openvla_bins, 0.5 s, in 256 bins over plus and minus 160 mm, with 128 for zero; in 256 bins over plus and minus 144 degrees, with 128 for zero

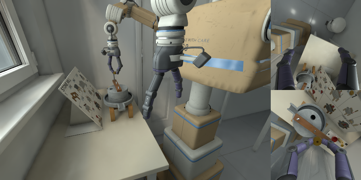R -121 -113 754, 3 91 42, -80 -23 55, 20, tips 0 -14 145, 0 22 146. L 81 33 334, 3 91 42, -74 31 -60, 126, tips 0 73 146, 0 -72 147. Base. Camera 469, -3 -91 -42

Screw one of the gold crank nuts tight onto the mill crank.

127 153 132 128 124 126 11 128 128 128 128 128 128 128 128 128 128 128 128 255 128 128 128 128 128 128 128 128 128
